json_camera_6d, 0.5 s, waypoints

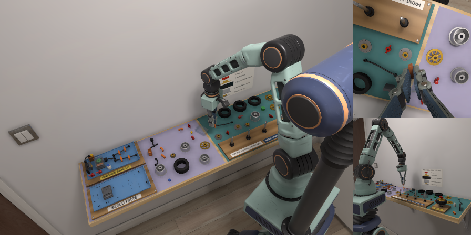R 176 23 1232, 12 71 69, -57 62 -54, 8. Base. Camera 1005, -11 -71 -70
{"arm": {"position": [0.176, 0.023, 1.232], "rotation": [0.814, 0.330, -0.477, -0.568, 0.621, -0.540], "gripper": 0.008}, "base": [0.000, 0.000, 0.000]}

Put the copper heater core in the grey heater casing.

{"arm": {"position": [0.014, 0.121, 1.169], "rotation": [0.991, -0.035, -0.130, -0.068, 0.702, -0.709], "gripper": 0.000}, "base": [0.000, 0.000, 0.000]}
